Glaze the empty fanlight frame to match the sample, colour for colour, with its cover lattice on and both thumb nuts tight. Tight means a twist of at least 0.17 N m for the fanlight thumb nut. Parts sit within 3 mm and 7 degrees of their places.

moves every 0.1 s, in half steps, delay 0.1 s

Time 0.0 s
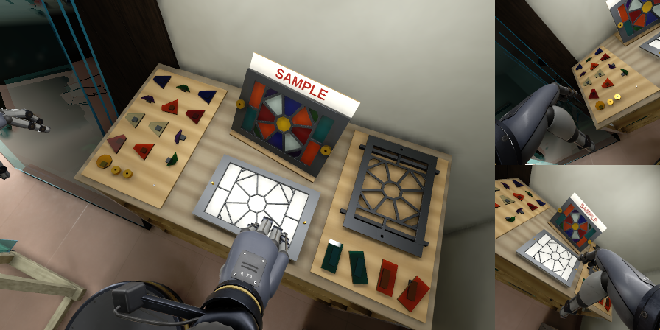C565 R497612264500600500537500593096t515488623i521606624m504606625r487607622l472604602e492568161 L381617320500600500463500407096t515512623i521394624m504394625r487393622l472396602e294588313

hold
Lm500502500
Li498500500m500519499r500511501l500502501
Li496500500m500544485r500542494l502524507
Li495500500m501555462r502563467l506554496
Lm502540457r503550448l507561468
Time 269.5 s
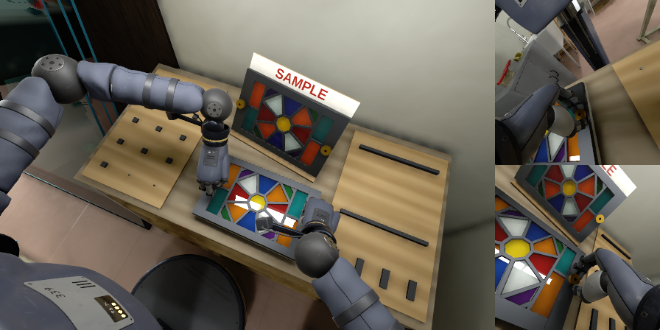C565 R533664292499600500548500588013t507532623i524562625m506559624r490543556l478542551e561600200 L472664320500600500525500597015t517470624i524439625m506439625r489458556l478458551e404598350

R491496505t517518494m500497499 L498498499500510500500
L498498499500502500500
R491496505500500500500
Lt497483494
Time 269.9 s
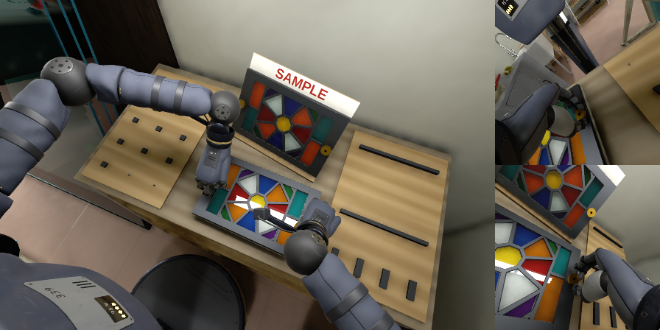C565 R533664292500600500557500582012t508533623i523562625m506558624r490543556l478542551e561602203 L472664320500600499534501594015t517469624i524438625m506439625r490457556l478458551e408599348

hold
R491498505500498500500t509509498i499495498m500498499 L498498499502498499500t498491498i499505499m500503499
R491498505500494500500t499500500i500499500m500499500 L498498499502494499500t501500500i500499500m500501500
R491498505500480500500t500499500i500501500m500501500 L498498499500470500500t500501500i500498500m500499500
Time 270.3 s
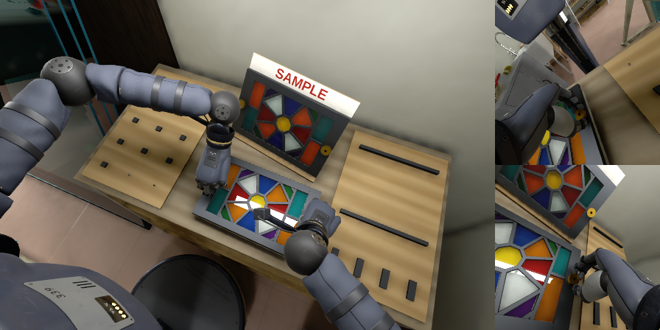C565 R533664292500600501557500582013t507533623i523562625m506559624r490543556l478542551e561602203 L472664320500600500533500594016t516470624i524438625m506439625r490457556l478458551e408599348

R493498504500462500500t501497500i500503500m500503500 L498498501500428500500t500502500i500497500m500497500e440498515
R494498502499452498500t503497500i500504500m500504500 L496500501501400502500t500503500i500497500m500495500
R496498501499448498500t505495500i500506500m500507500r500499502l500499501 L496500501500392500500t500504500i500495500m500493500r500501502l500501501e406486515
R499500498500450500500t508495501i500504500m500508500r500500504l501497503 L498500501500396500500t499504500r500500504l501503503
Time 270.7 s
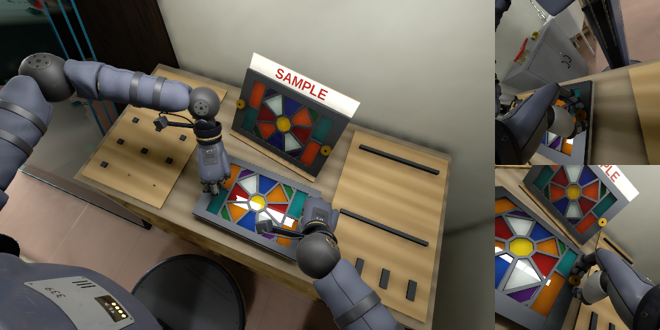C565 R532663293500600500531500595022t506528623i523566625m506563625r490543556l478542551e561601199 L472664320499600500479500598024t517474625i524434625m506435625r490457556l478458551e397599351

R501500498500456500500t509496501m501506500r500499504l501498505 L498500501500404500500t499501500r500501504l500501504e424466505
R502500499500460500500t505498501m501502501r500497504e498494492 L500500500500412500500m501499500l501501503e448450501
R502500499500466500500t502500500i501500500r500498504l500500502 L500498500501426498500t499499500r500503504l500499504
R502500499500472500500t500501500r500499505l500500503 L498500501501440498500r500502504l501501504
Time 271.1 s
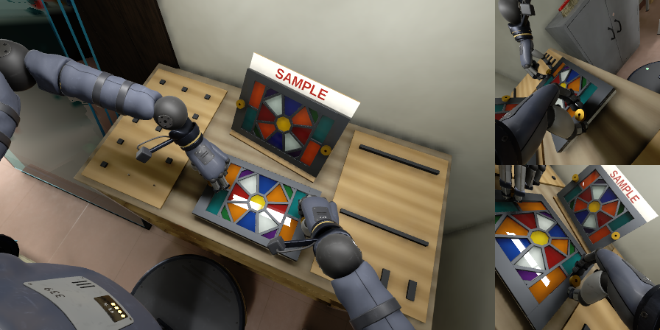C565 R532664293500600500499500600031t515523624i523569625m506570625r490540561l479539555e561598195 L472664320499600500421499562030t516476625i524431625m506431625r490458561l478460555e383591352

R500500500500476500500 L498500499500448500500r500501504l501501504e499452496
R500500500500476500500l500500503 L500500500498450501500e509452495
R502500499500476500500 L499500498500448500500r500500502
R500500500500474500500 L499500498500446500500
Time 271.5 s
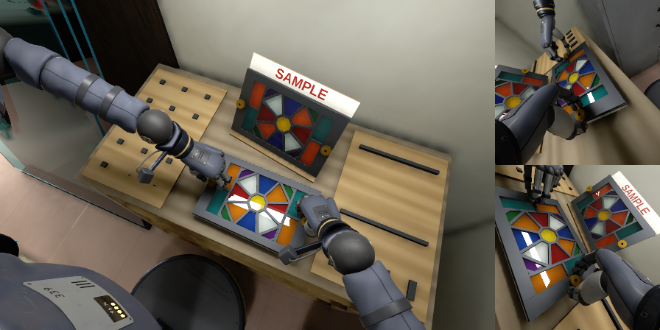C565 R532663293500600500480500598030t515524624i524569625m507569625r490540566l478539559e561597195 L472664320500600500404500527029t515476625i524431625m507431625r490460565l479461559e381581351

R498500501500474500500 L500498500500444500500
R498500501500474500500 L501500502500442500500
R502500499500466500500 L501500502500428500500
R501500498500456500500 L502500501500408500500e542552500
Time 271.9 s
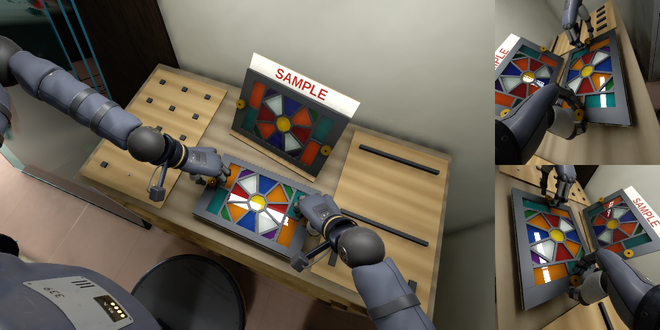C565 R532664293500600500461500592030t515524624i524569625m507569625r490540566l478539559e561597196 L472664320499600500401499484029t515476625i524431625m507431625r490460566l479461560e380588352

R502500499500450500500 L502500499502396499500e573540500
R500500500500448500500e504500528 L502500499502392499500
R500500500501448502500 L502500501501390502500
R500498500500448500500 L500500500501390502500e608532477
